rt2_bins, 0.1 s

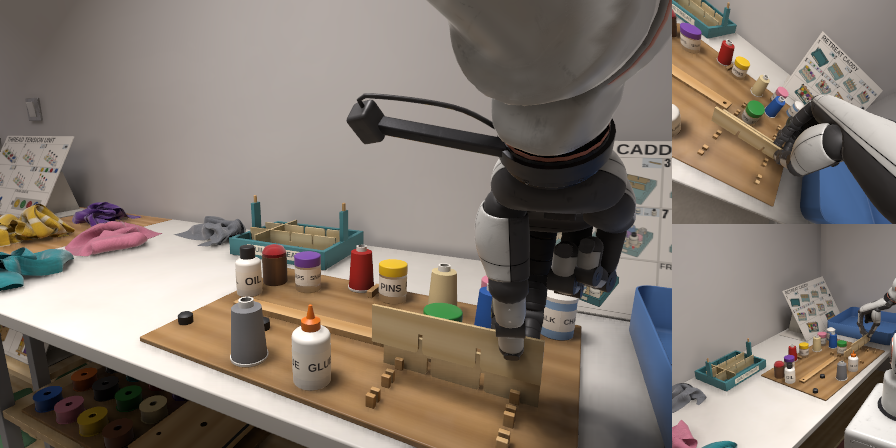R 383 -583 104, 6 -1 -100, 99 -12 6, 0, tips 21 56 176, 33 76 178, 9 75 177, -14 60 80, -31 59 73. Base. Camera -17 -573 298, 89 38 -23, 39 -92 -1

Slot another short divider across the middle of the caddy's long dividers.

0 131 132 135 128 128 126 255 128 128 128 128 128 128 128 128 128 128 128 128 128 128 128 128 128 128
